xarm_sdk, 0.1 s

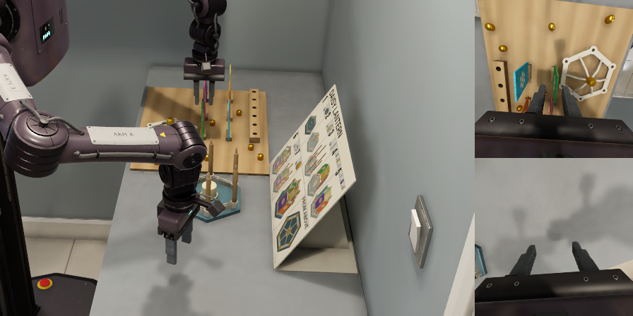R 481 -231 96, -1 0 -100, -19 -98 0, 64. L 405 346 133, 0 0 -100, -98 -18 0, 28. Base. Camera 768 -1345 1123, -12 82 -57, 98 18 4
right.set_servo_cartesian([481.0, -230.8, 95.5, -180.0, 0.4, -11.2])
right.set_gripper_position(491)
left.set_servo_cartesian([405.5, 345.9, 132.8, -179.9, -0.3, -79.8])
left.set_gripper_position(214)
base.move(0.0, 0.0, 0.0)

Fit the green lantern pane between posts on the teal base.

right.set_servo_cartesian([481.3, -230.7, 95.5, -180.0, 0.4, -11.2])
left.set_servo_cartesian([404.7, 349.1, 99.8, -179.9, -0.1, -80.0])
